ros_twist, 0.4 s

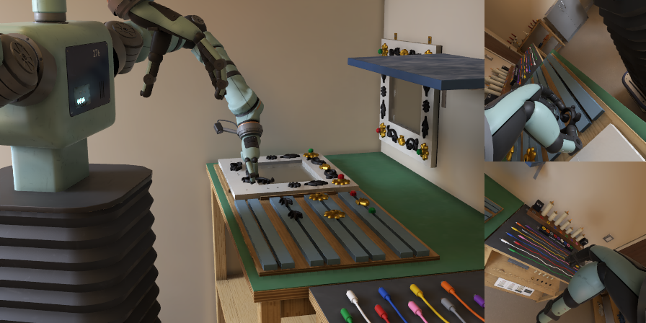R 399 -395 394, 0 0 -100, 100 0 0, 81, tips 13 -10 103, 18 89 104, 3 90 105. L 341 305 66, 1 4 -100, -36 93 4, 18, tips 14 -18 91, 14 -60 92, 5 -38 53. Base. Camera 638 -1148 495, -21 95 -24, 98 21 -3

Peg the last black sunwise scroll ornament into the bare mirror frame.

right_twist: {linear: {x: -0.002, y: 0.002, z: 0.001}, angular: {x: 0.00, y: 0.00, z: 0.00}}
right_gripper: {position: 0.081}
right_thumb: {thumb_x: 0.000, thumb_y: 0.000, thumb_z: 0.000}
right_index: {index_x: 0.000, index_y: 0.000, index_z: 0.000}
right_middle: {middle_x: 0.000, middle_y: 0.000, middle_z: 0.000}
left_twist: {linear: {x: -0.075, y: 0.195, z: -0.002}, angular: {x: -0.02, y: -0.02, z: -1.25}}
left_gripper: {position: 0.003}
left_thumb: {thumb_x: 0.000, thumb_y: 0.000, thumb_z: 0.000}
left_index: {index_x: 0.000, index_y: 0.000, index_z: 0.000}
left_middle: {middle_x: 0.000, middle_y: 0.000, middle_z: 0.000}
cmd_vel: {linear: {x: 0.000, y: 0.000}, angular: {z: 0.000}}
